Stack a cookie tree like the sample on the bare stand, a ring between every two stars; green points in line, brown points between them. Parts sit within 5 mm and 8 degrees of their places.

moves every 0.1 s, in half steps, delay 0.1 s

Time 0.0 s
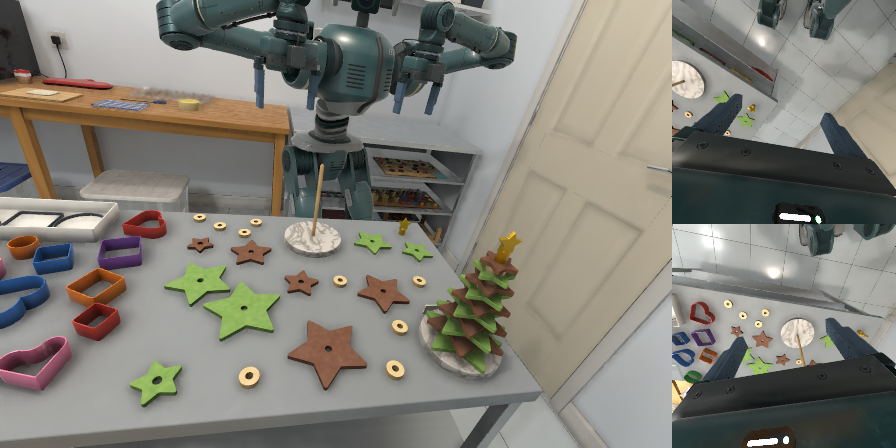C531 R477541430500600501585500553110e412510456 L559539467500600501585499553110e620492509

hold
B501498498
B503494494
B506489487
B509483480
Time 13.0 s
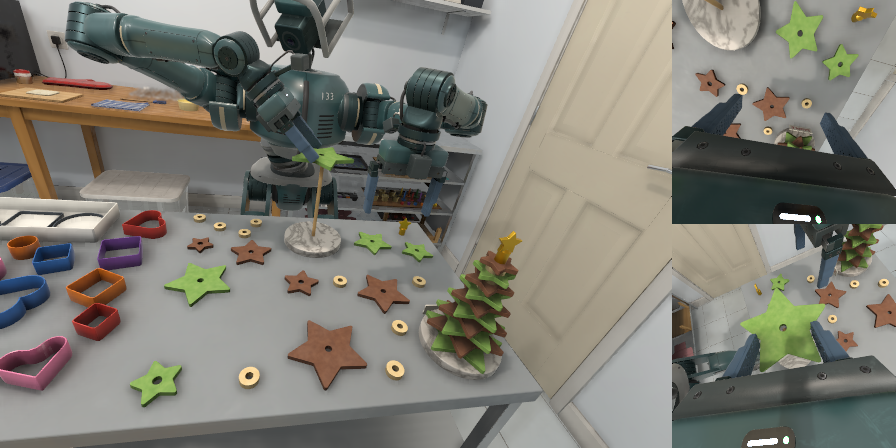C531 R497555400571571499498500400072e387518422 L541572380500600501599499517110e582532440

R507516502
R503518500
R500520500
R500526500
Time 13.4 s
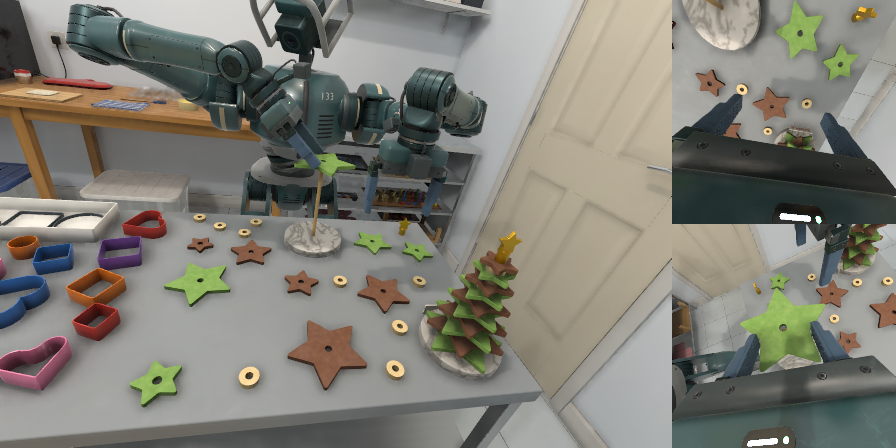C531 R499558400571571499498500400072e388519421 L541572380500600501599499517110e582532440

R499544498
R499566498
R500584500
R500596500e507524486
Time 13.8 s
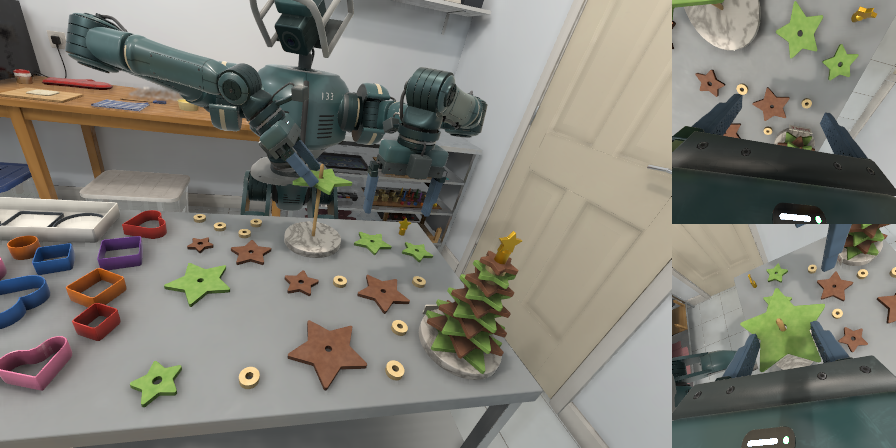C531 R499569400571570499498500400072e388522419 L541572380500600501599499517110e582532440

R500602500
R499604498
R499600498
R500586500
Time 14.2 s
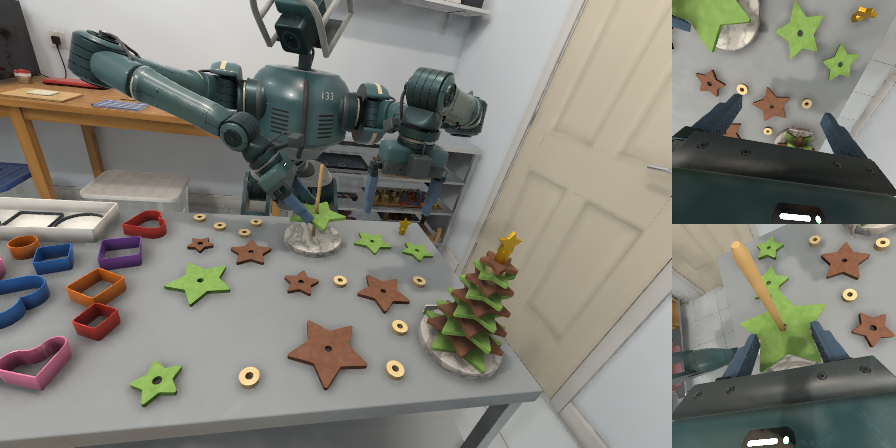C531 R499591400571570499498500400072e389529416 L541572380500600501599499517110e582532440

R500560500
R500532500498500501510
R500512500
R500504500
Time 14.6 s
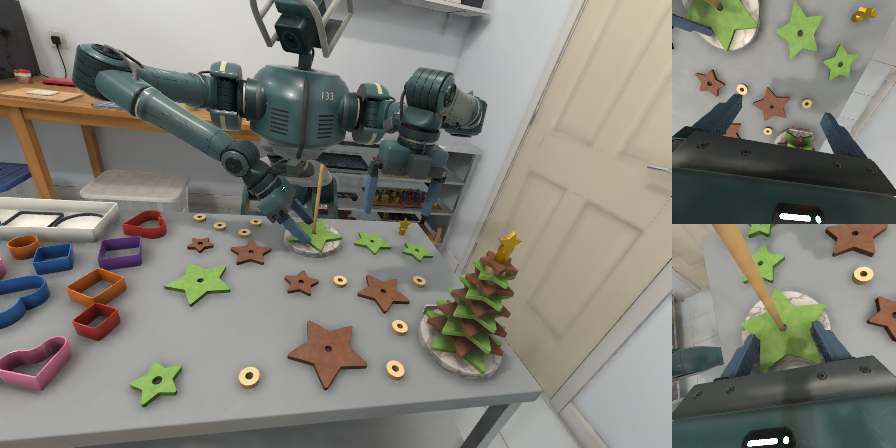C531 R499602400571571499498500400080e392534413 L541572380500600501599499517110e583532440

hold
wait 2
R483484499
R465466496
R452448478
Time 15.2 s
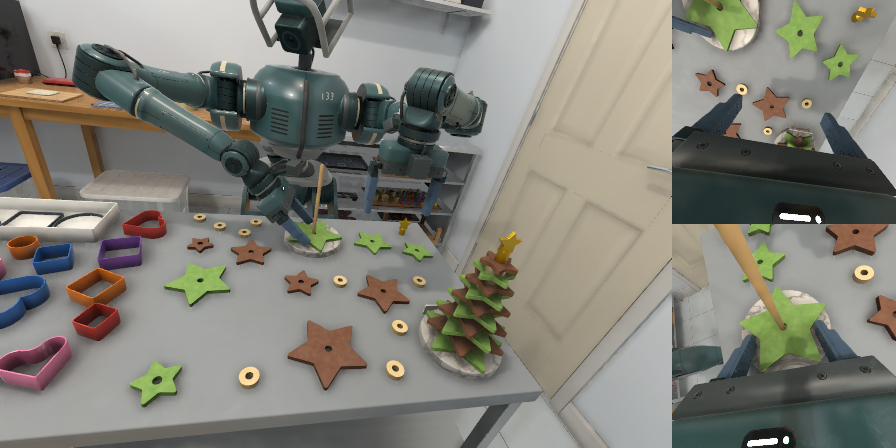C531 R498601400571571499498500400082e391534414 L541572380500600501599499517110e583532440

R450440456
R455440435
R465448425
R475458421
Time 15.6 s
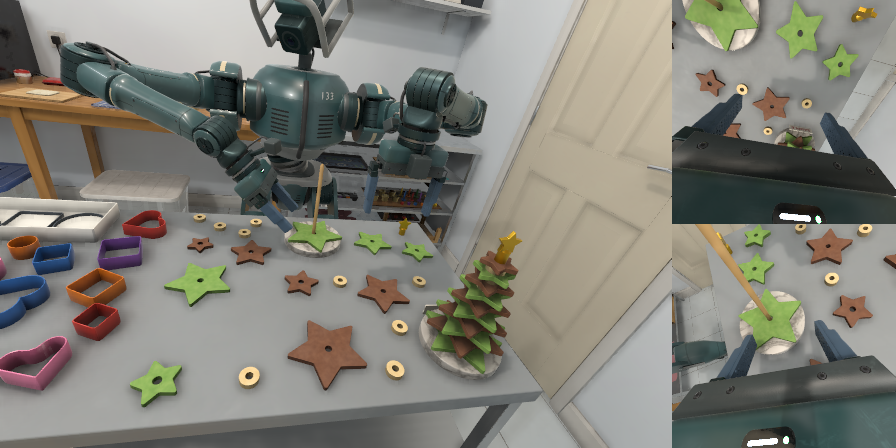C531 R488589392571571499498500400082e381535420 L541571380500600501599499517110e583532440

R482466426e512498492
R489476447
R493484464500502500500
hold
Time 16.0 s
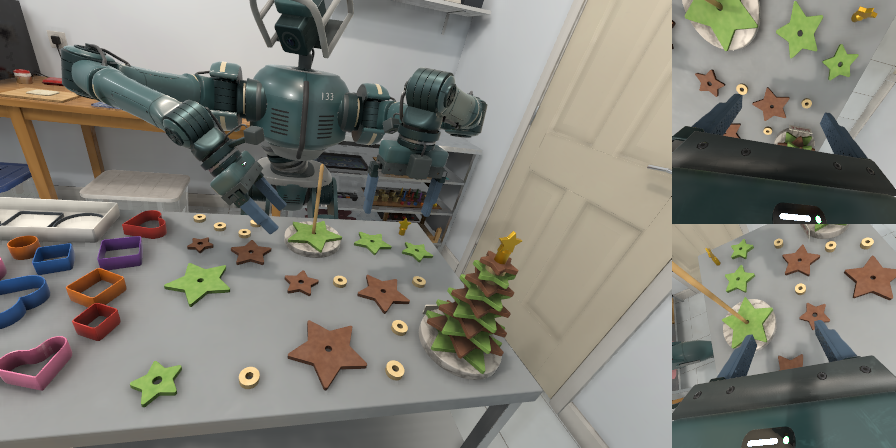C531 R483582378571571499499500400082e382536419 L541572380500600501599499517110e582532440

R499500493
hold
R500500500
hold
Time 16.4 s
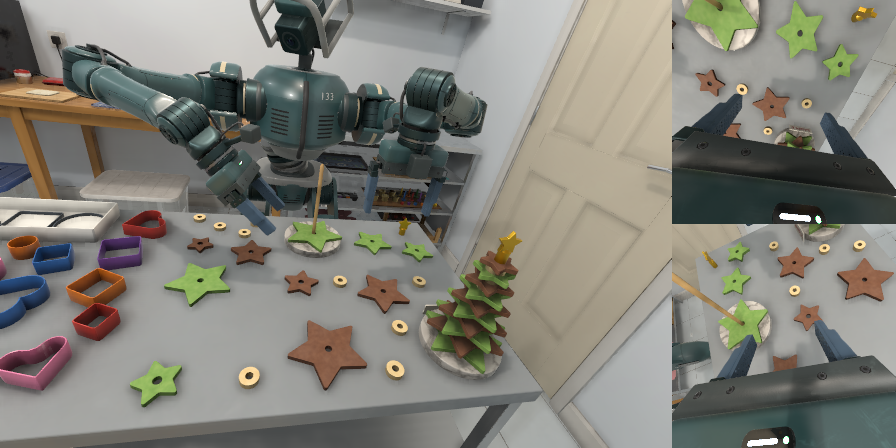C531 R483581375571571499498500400082e383536418 L541571380500600501599499517110e582532440

hold
R486506517500502500497 L500500500500458500500
R469514537500506500500 L500500500500416500500
R450522556500512500497 L500500500500396500500
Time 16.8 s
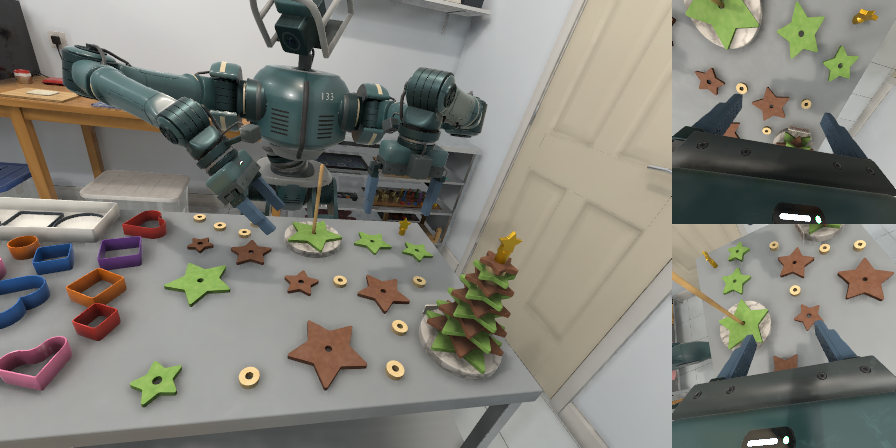C531 R482581377571571498497500400079e381536419 L541572380500600501596499527110e582532440

R441528566500518500500 L500500500500394500500
R438538572500522500497 L500500500500394500500e500488503
R441542569500522500500 L498500501500396500500
R455544552500518500497 L500500500500396500500
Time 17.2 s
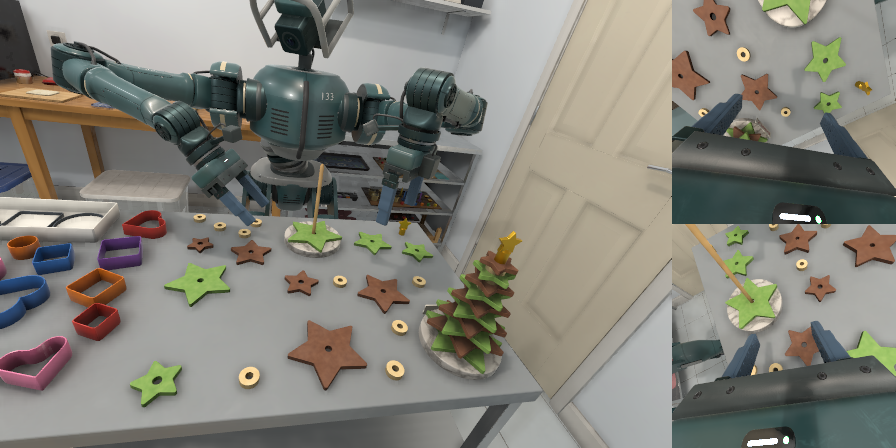C531 R471587390570571489485500401073e367537431 L541572380500600501552499586110e582530440

R472546535501512502500 L500500500500394500500
R487536516501506502497 L500500500500396500500
R495526507 L500500500500396500500
R500516500500500500497 L500500500500396500500e498488504
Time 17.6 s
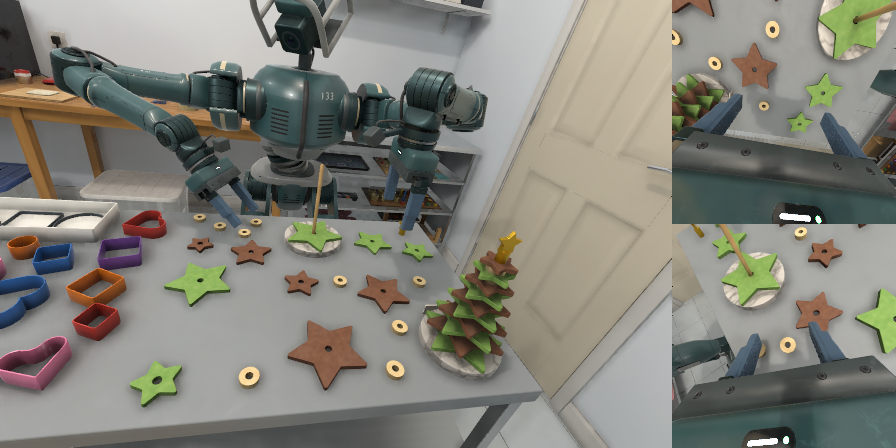C531 R464596398569571483476500403067e361541439 L541572380500600501479499598110e582529441

R500510500e505496496 L499500496498402501497
R499504498500500500497 L487506479498436501500
L478514459494470502500
R500502500500500500497 L468522444487484506500
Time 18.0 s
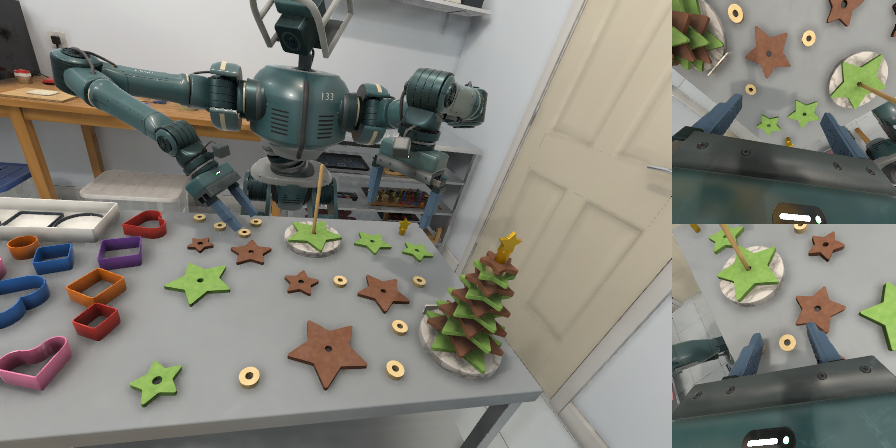C531 R464598398569571482475500403061e361540439 L540572379500600500424500566110e581527440

L467522439478482508500
R501500502500500500497 L468520438474480509497
L468518438472478511500
R499500498500500500497 L468518441471478512497
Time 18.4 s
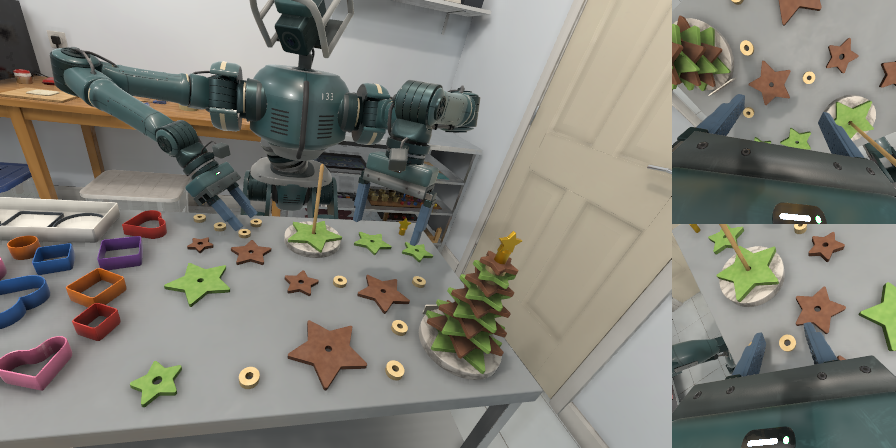C531 R464598398569571482475500403055e361540439 L533576366496599487416504555104e576530436

L468518441471478512500
R500500500500500500497 L468520441472478511497
L468520441472478511500
R500500500500500500497 L469520442472478511497
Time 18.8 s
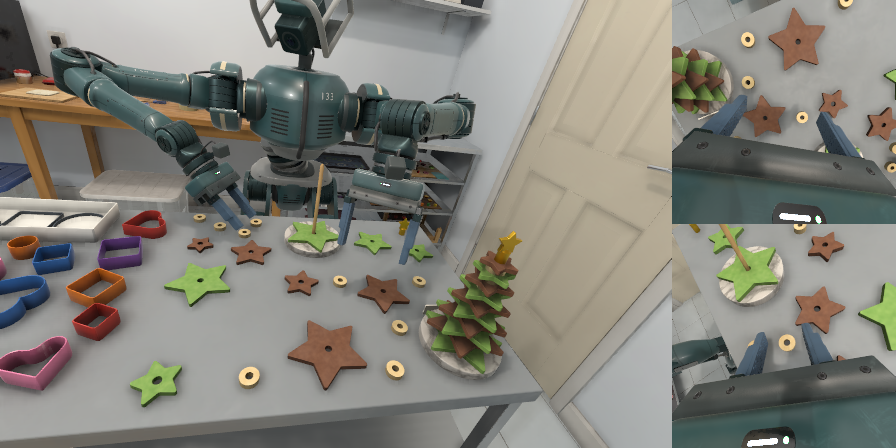C531 R464598398569571482475500403049e361540439 L527580354492594466408507539098e573533434

L469520442474478512500
R500500500500500500497 L469520442474478512497
L469524442472476511500
L469526445472476511497
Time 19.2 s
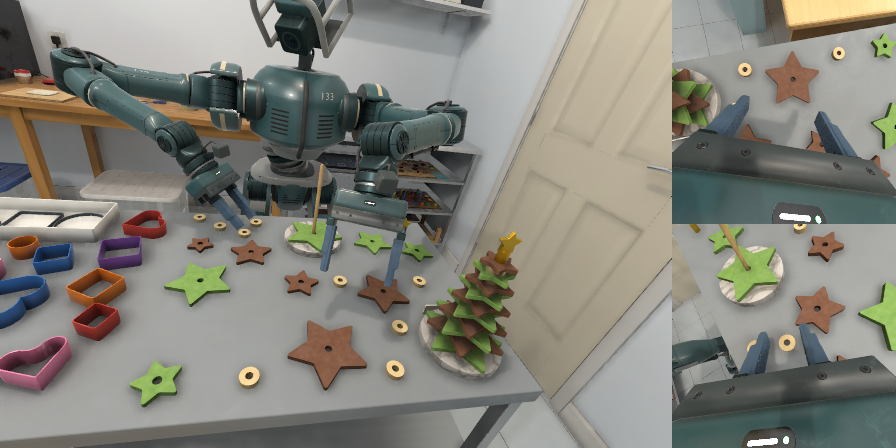C531 R464598398569571482475500403043e361540439 L520585341492585447403505522092e569537431

L471532448474478509500
L478538456478484508497
L481544466484488506500
R500500500500500500497 L489536481493494504497
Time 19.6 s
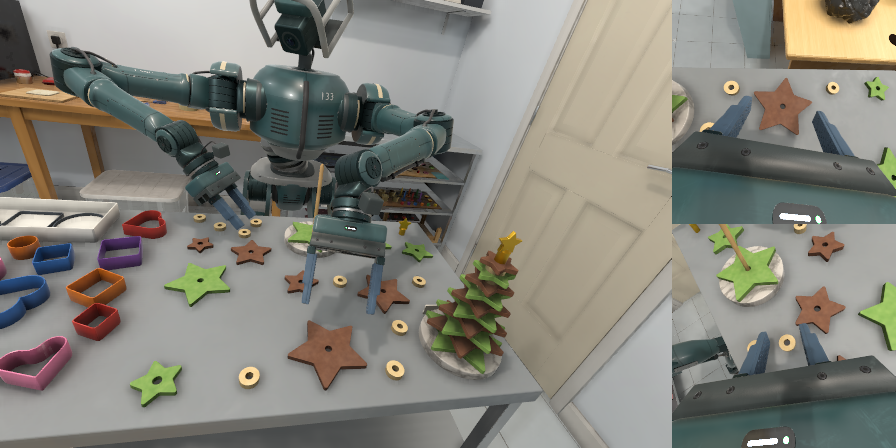C531 R464598398569571482475500403043e361540439 L514591330496573432400501507086e561542427

L495526494
L502516499
L500510500
L500504500
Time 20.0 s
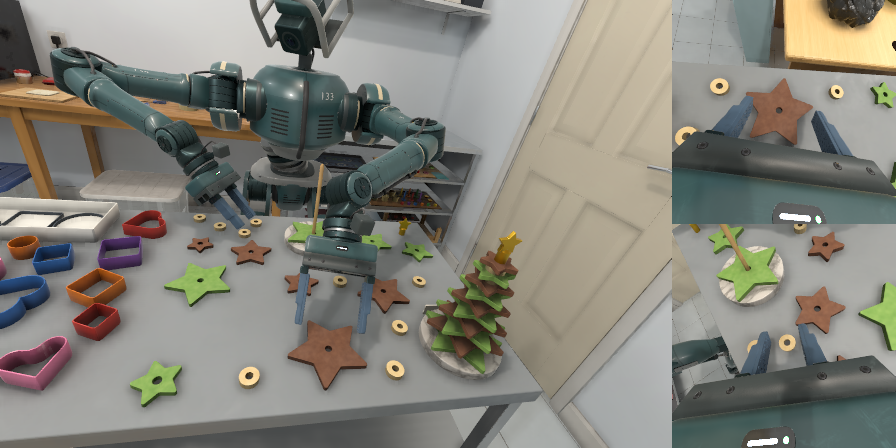C531 R464598398569571482475500403040e361540439 L513598328497571430400500504083e558546426

hold
hold
hold
R501514502
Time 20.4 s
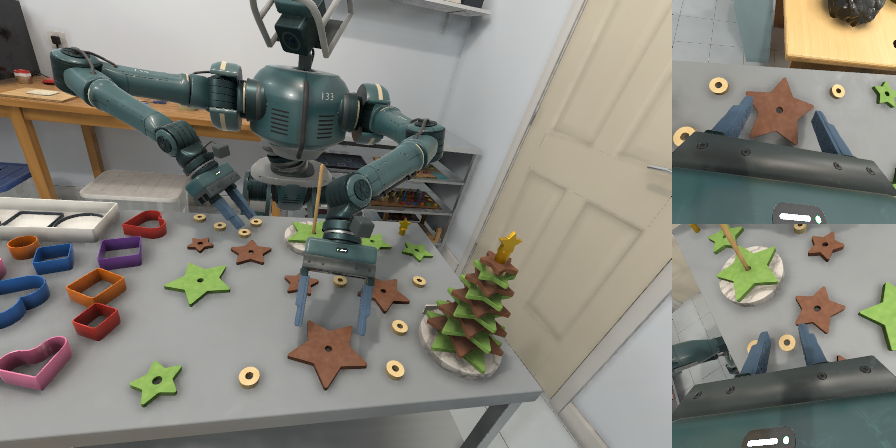C531 R464598398569571482475500403040e361540439 L513598328497571430400500504083e558547426

R503530500
R503536500
R500528500500498500497
R498518501
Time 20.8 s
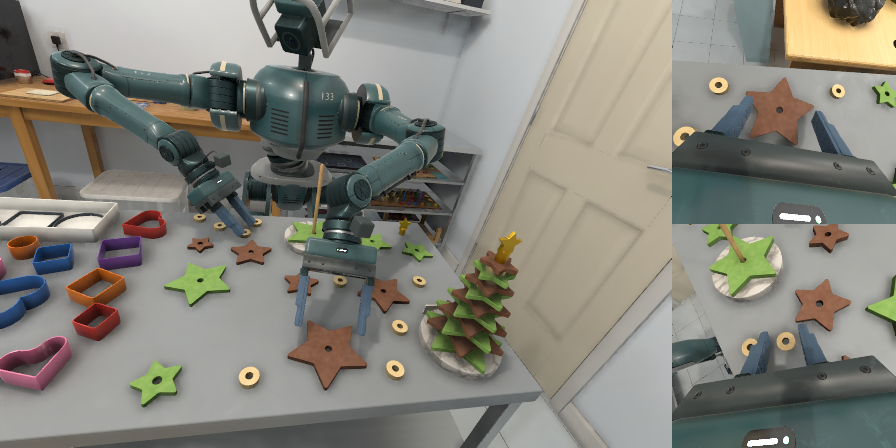C531 R464604398569571483475500403039e362542437 L513598328497571430400500504083e558547426

R500510500500500500497
hold
R500502500500500500497
hold
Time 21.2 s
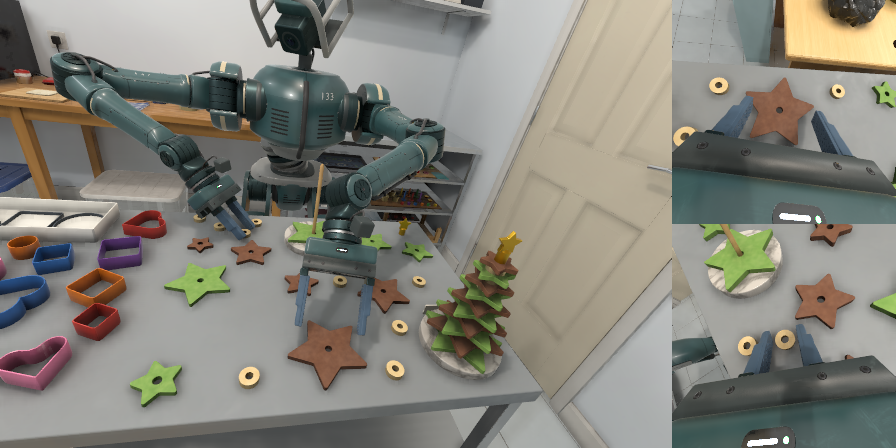C531 R464606398569571483476500403031e362543437 L513598328497571430400500504083e558547426

R500500500500500500497
hold
R500500500500500500497
hold
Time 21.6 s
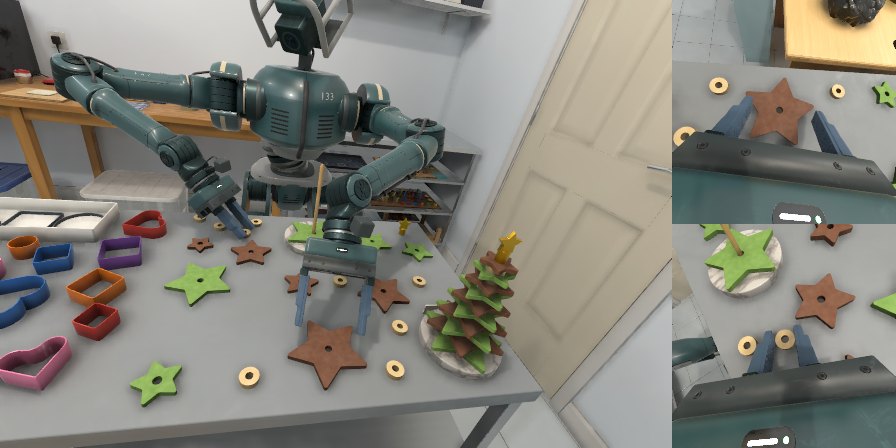C531 R464606398569571483476500403025e362543437 L513598328497571430400500504083e558547426

R500500500500500500497
hold
R500496500
R500478500
R503454500
R517430501500504500500
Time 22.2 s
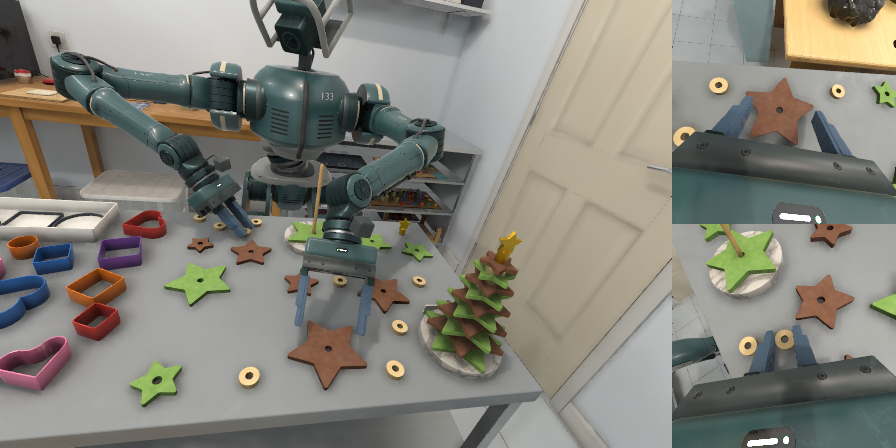C531 R464604398569571483476500403025e362542437 L513598328497571430400500504083e558547426

R533414501500506500500e517460489
R545408501500508500500 Le496490498
R551410501500508500500
R555410503500510500500
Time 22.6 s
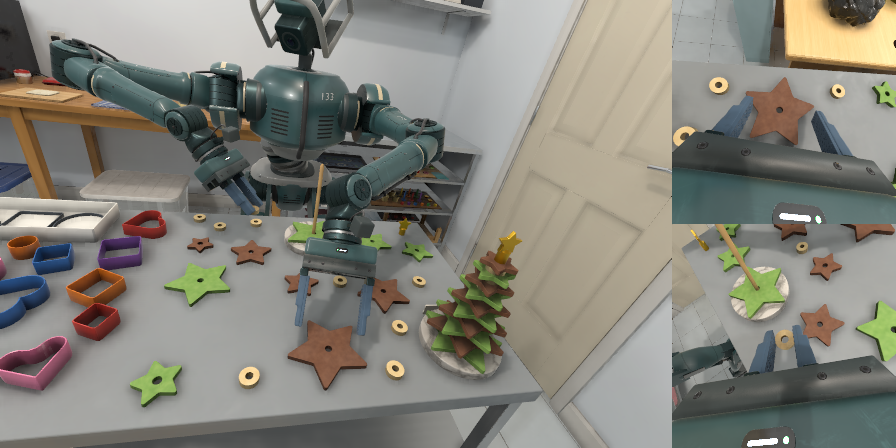C531 R470587398568571480472500404025e364535436 L513598328497571430400500504083e558546426

R556414504500510500500
R558414503500510500500
R558414503502510499500e551436483
R561416503502510499500
